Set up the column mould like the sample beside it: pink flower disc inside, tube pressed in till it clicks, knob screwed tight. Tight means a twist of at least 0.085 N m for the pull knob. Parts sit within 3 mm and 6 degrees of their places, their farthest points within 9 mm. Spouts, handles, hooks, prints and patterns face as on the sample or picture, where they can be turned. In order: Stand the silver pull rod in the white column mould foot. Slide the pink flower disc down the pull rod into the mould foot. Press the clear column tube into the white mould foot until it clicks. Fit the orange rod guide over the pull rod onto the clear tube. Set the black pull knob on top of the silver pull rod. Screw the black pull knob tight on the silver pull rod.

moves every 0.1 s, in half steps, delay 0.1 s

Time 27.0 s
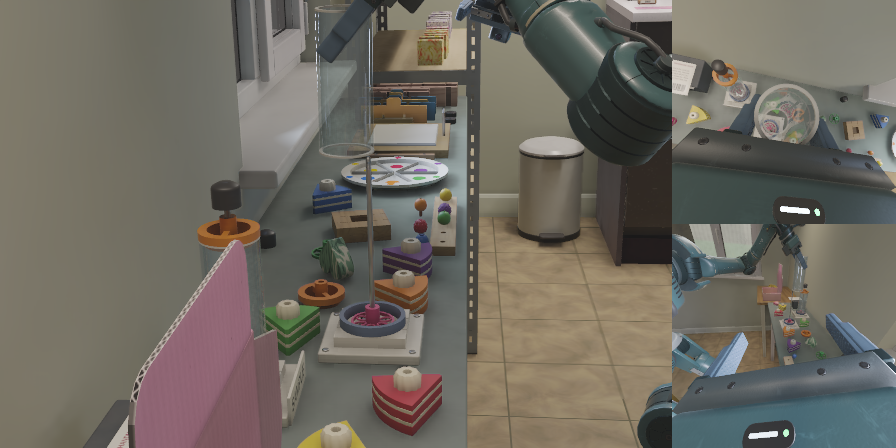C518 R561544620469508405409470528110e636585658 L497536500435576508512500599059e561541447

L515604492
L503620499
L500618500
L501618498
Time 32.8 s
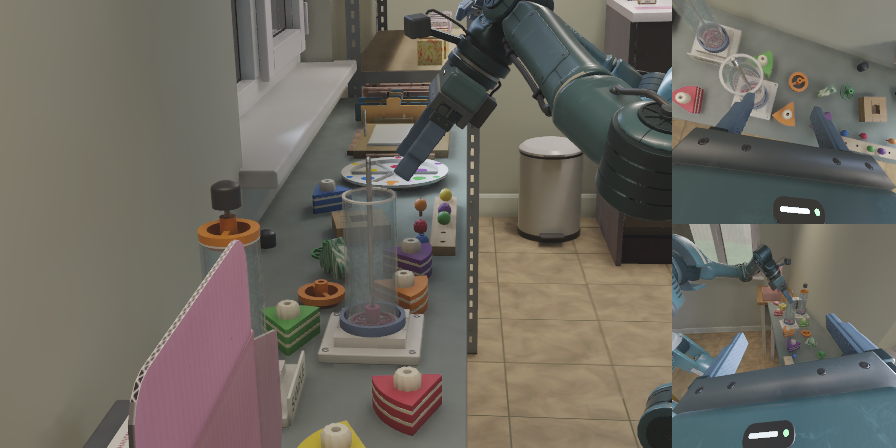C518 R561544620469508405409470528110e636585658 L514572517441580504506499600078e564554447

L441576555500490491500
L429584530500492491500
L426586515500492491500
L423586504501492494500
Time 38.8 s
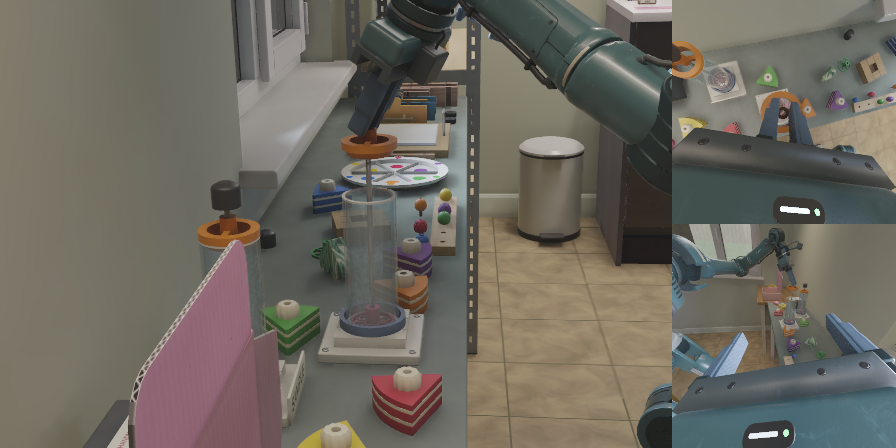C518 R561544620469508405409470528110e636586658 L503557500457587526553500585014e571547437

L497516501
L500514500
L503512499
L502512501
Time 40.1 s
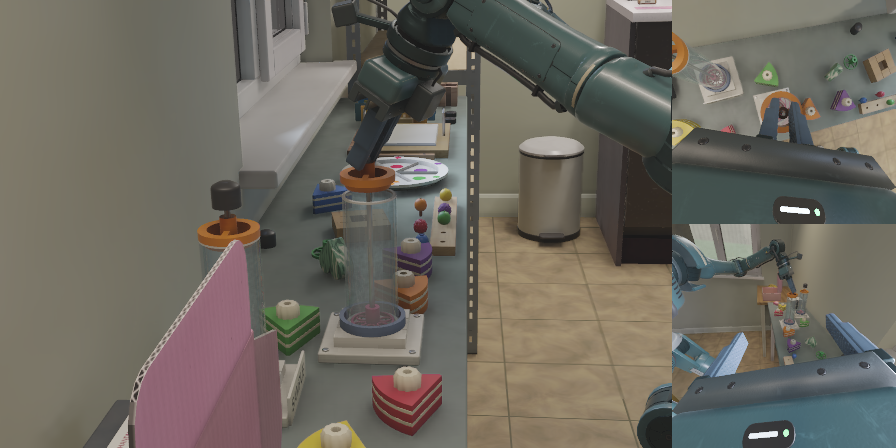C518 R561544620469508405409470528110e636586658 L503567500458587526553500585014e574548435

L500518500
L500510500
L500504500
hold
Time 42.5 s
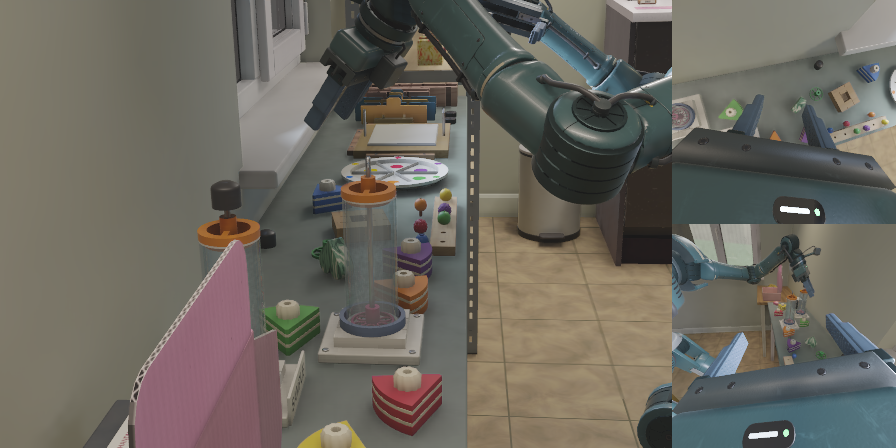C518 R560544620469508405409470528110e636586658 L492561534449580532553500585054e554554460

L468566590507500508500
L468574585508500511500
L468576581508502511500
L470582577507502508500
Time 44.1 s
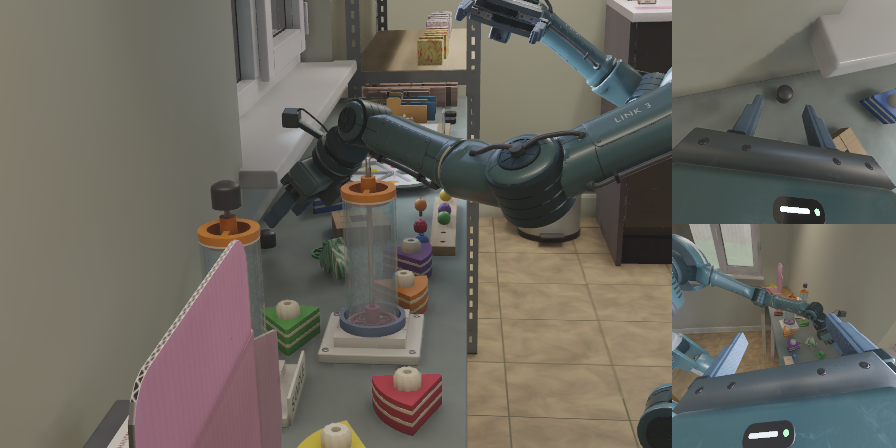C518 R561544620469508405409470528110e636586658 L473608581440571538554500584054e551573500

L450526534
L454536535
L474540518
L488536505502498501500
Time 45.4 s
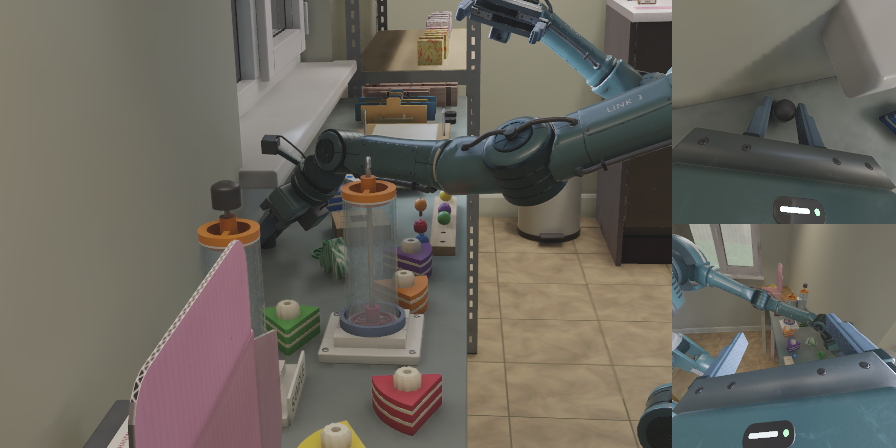C518 R561544620469508405409470528110e636586658 L465618586440571538554500584029e552571514

L498500499500500500492
hold
L500500500
L502500501500500500504
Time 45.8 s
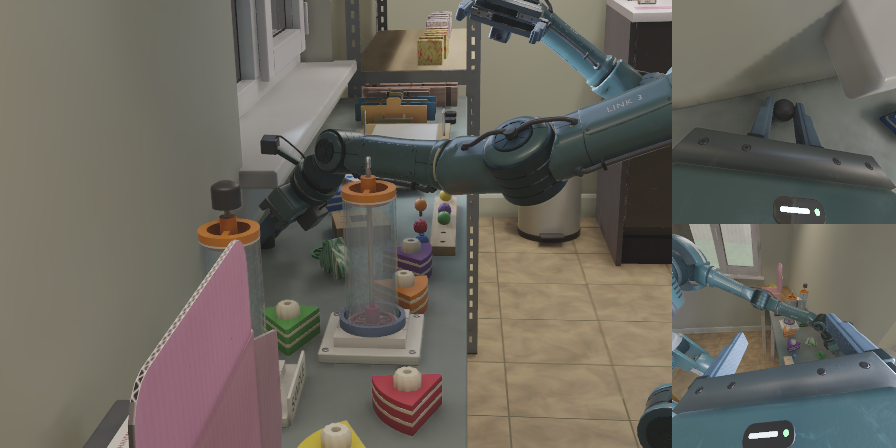C518 R561544620469508405409470528110e636586658 L465618586440571538554500584028e552571515

hold
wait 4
L507462483500498500500
L513426464500494500500
L520410441500490500500
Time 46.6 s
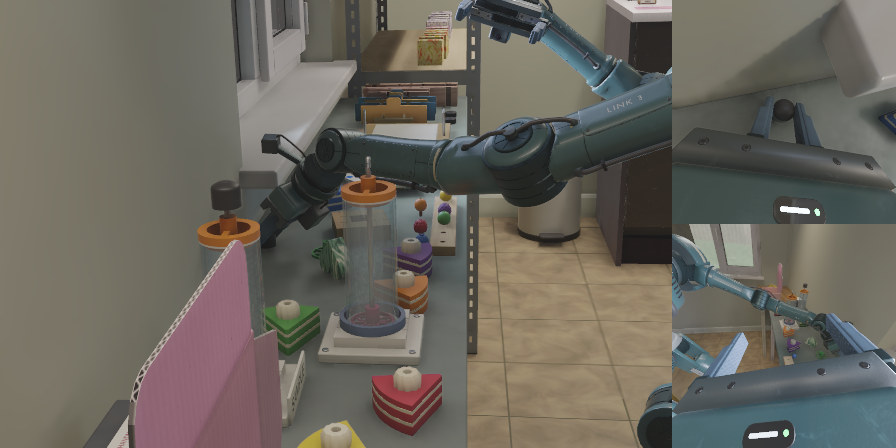C518 R561544620469508405409470528110e636586658 L465618586440571538554500584028e552571512

L529420429498488499500
L532426419498488499500
L534430416499488497500
L535434414501488498500
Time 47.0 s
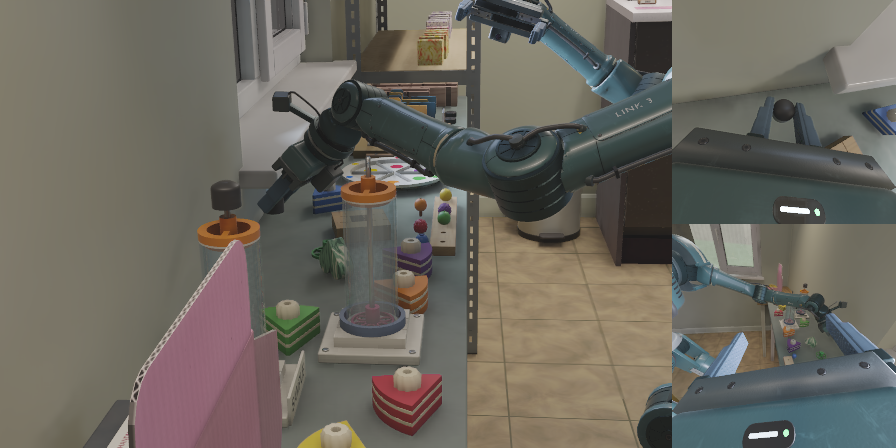C518 R561544620469508405409470528110e636586658 L470600574437570534548500588028e550570494

L535434414500486500500
L535438412498486499500
L536438411498486499500
L537440409498486499500
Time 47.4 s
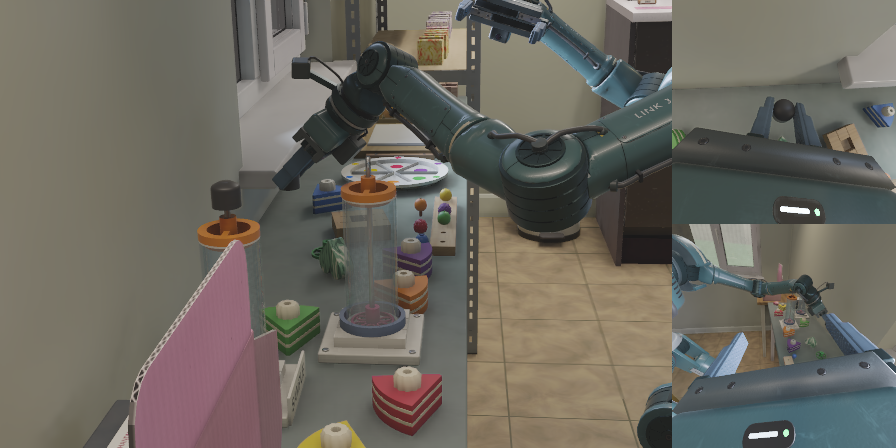C518 R561544620469508405409470528110e636586658 L478585554434570527538500592028e551567477

L540442408498486499500
L540446408500488500500
L539448405501488498500
L540450404499486497500
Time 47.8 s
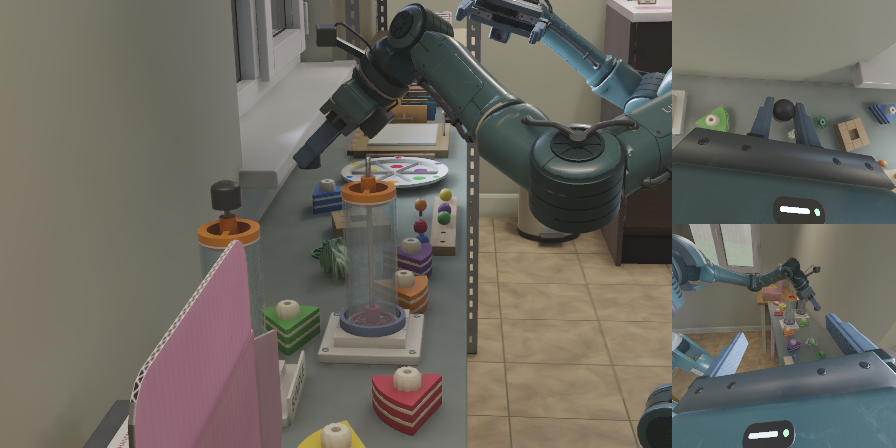C518 R561544620469508405409470528110e636586658 L486573536432570521529500596028e555562462

L542452405498486499500
L542456405498486499500
L543458403500486500500
L544464401500486500500
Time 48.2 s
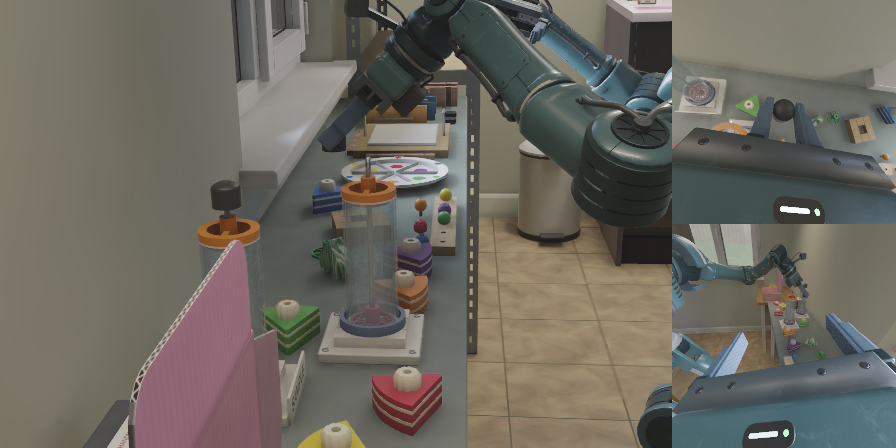C518 R561544620469508405409470528110e636586658 L495563516430570514520500598028e563555447

L543472407500488500500
L529484441
L511494479499498497500
hold
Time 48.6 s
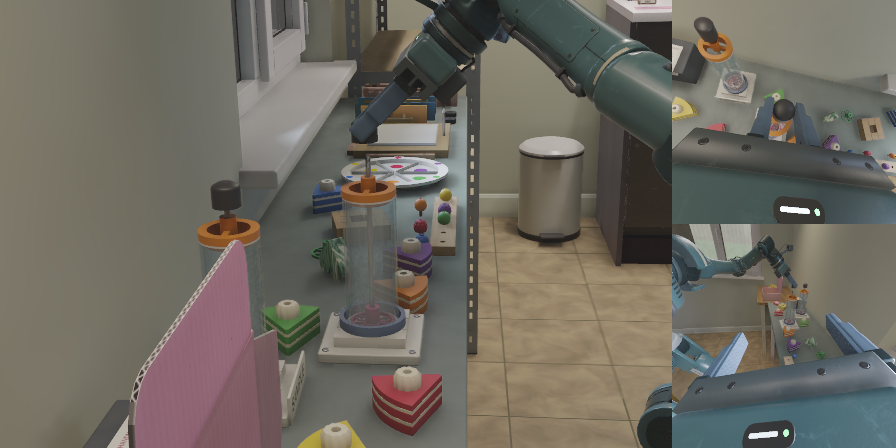C518 R561544620469508405409470528110e636586658 L503557499429570509513500599028e576546434

hold
hold
L498514499
L497528501
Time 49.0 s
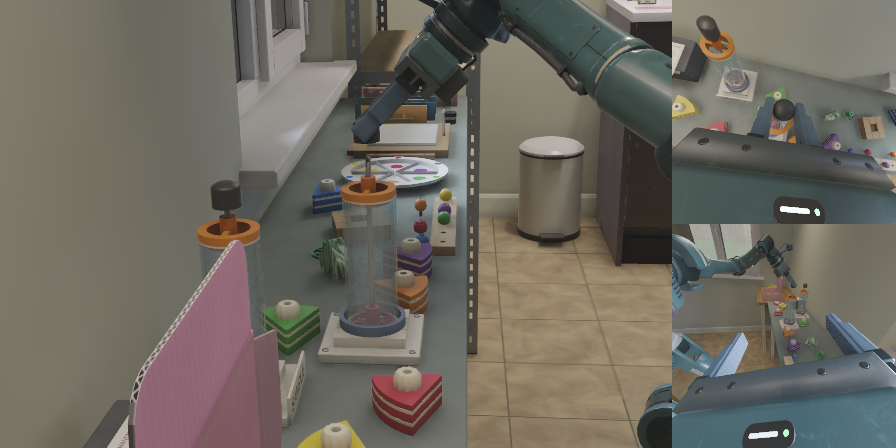C518 R561544620469508405409470528110e636586658 L503557499430571509512500599028e576547434

L498530499
L500522500
L500518500
L500518500
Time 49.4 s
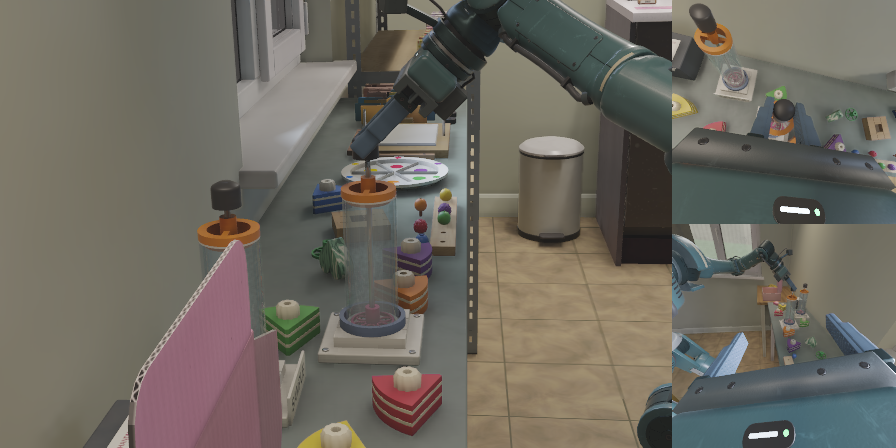C518 R561544620469508405409470528110e636586658 L503562499430571509512500599028e578546433

hold
hold
hold
Le502494496
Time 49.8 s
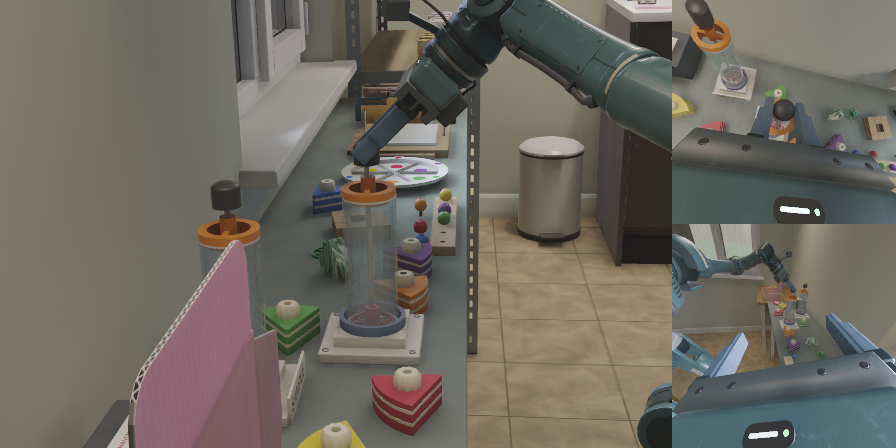C518 R561544620469508405409470528110e636586658 L503563499429570509513500599028e578546432

hold
Le502484496
hold
Re499498502 Le502482496
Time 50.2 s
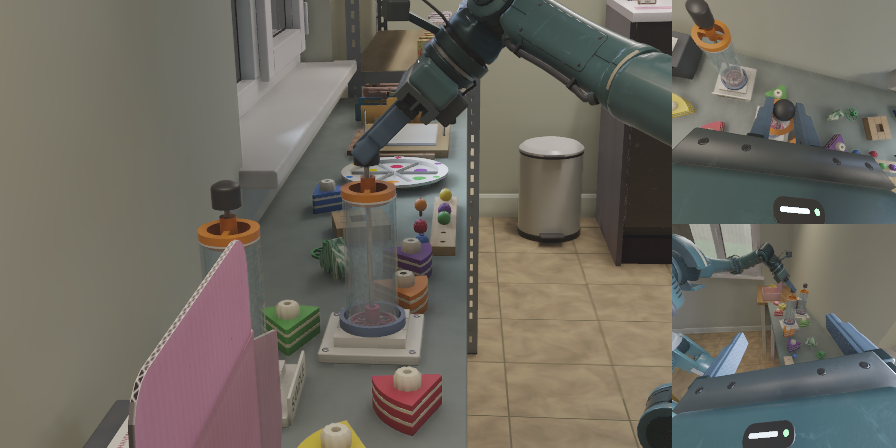C518 R561544620469508405409470528110e636585658 L503563499429570509512500599028e579544432

hold
Re499502502 Le501486498
hold
Re502500501 Le501486498
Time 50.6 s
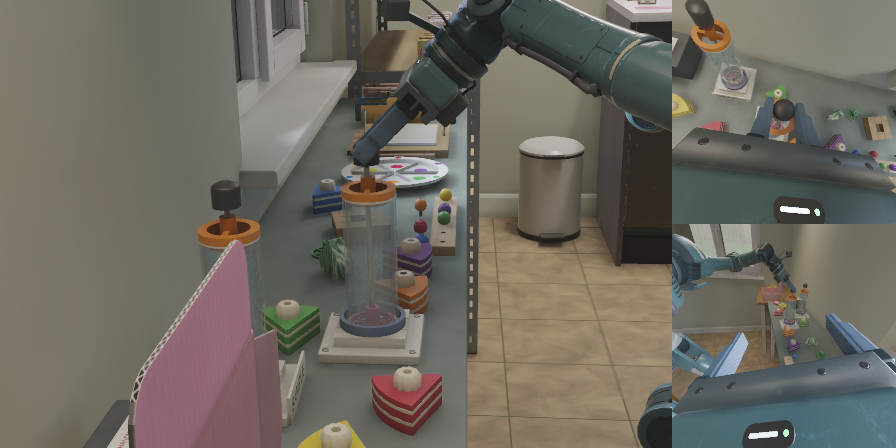C518 R561544620469508405409470528110e636585658 L503563499429570509512500599028e579541431

hold
Re498500499 Le501486498
hold
hold
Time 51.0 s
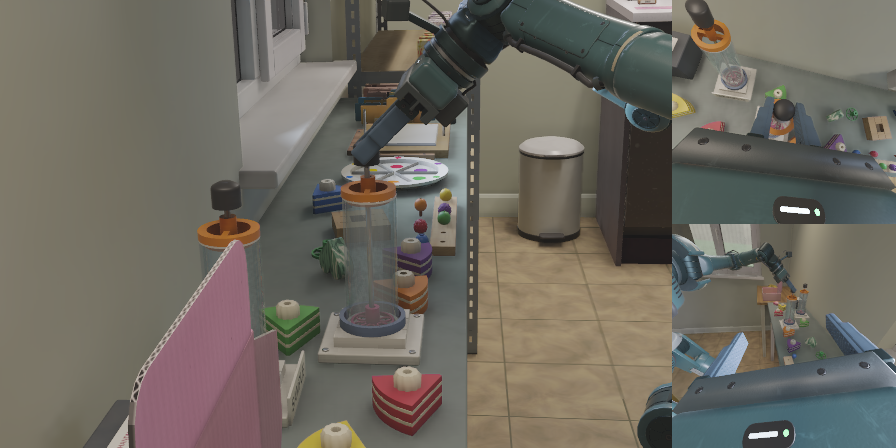C518 R561544620469508405409470528110e636585658 L503563499429570509513500599028e580539431

Re500500500 Le500488500
hold
Le502488501
hold
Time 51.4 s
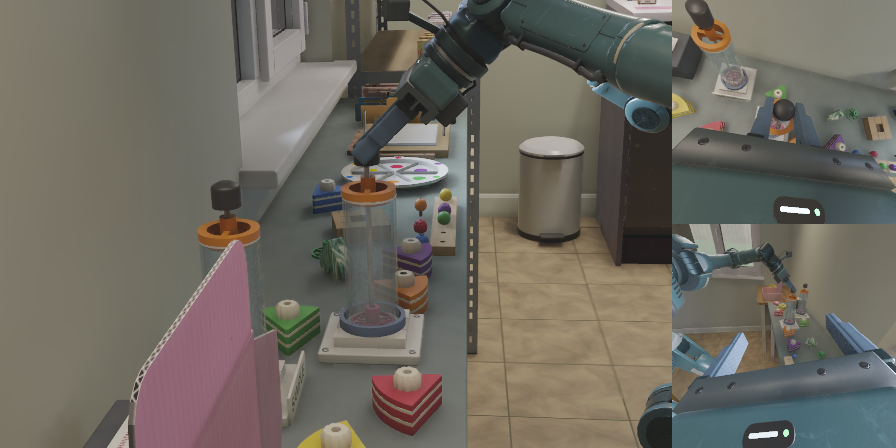C518 R561544620469508405409470528110e636585658 L503563499429570509513500599028e580537431

Re500498500 Le502486501
hold
Re499500502 L498508499498500499512e502484501
L499506497e502488501
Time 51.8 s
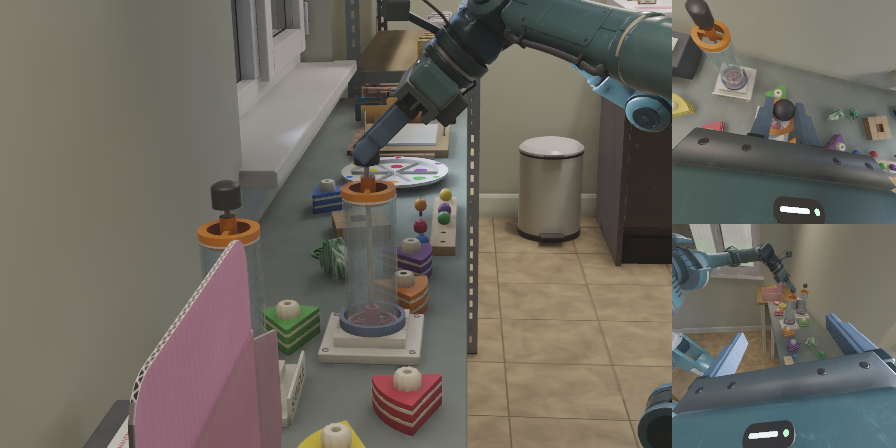C518 R561544620469508405409470528110e637585658 L503563499429570509513500599028e581535431

L499494497
L502492496498496487500
L502496496495490470500
L503500499496484457500
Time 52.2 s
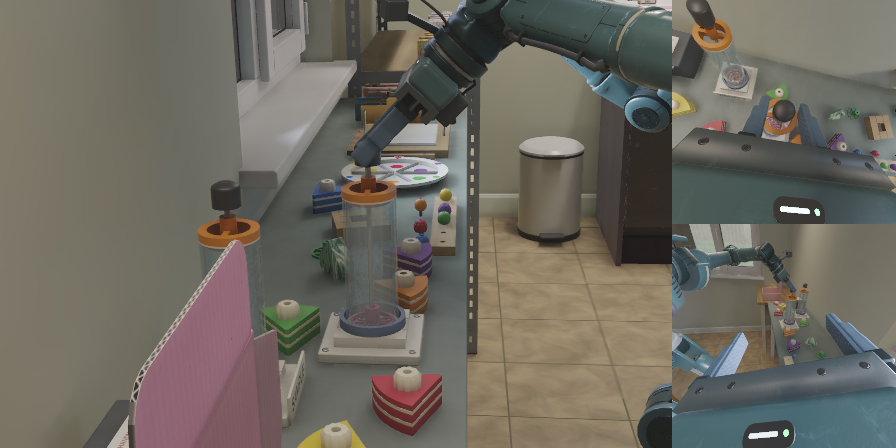C518 R561544620469508405409470528110e636585658 L503563498432573508512500599040e580532431

L504502500498480453500
L504502500499474454500
L504504500501468455500e461456547
L504504500503464456500
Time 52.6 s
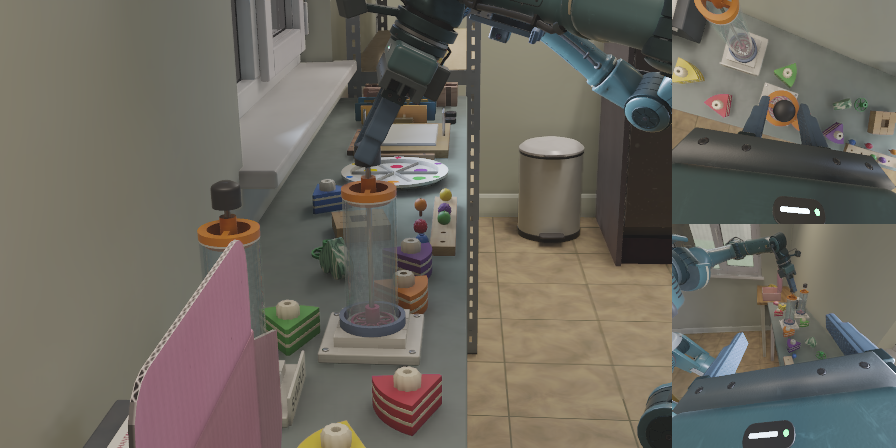C518 R561544620469508405409470528110e636585658 L504564498457590499497500600040e572524439

L503502499507462458500
L502502501510458460500
L502502501512452461500
L504502502511438472500
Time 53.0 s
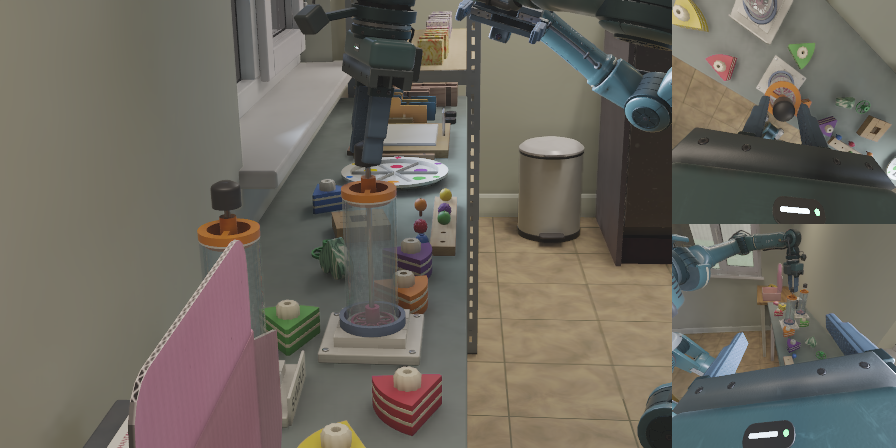C518 R561544620469508405409470528110e637585658 L504564498487599496470500595040e565518448

L502502501507416488500e496490512
L500502500501402498500
L500498500497398501500
L500500500498398499500
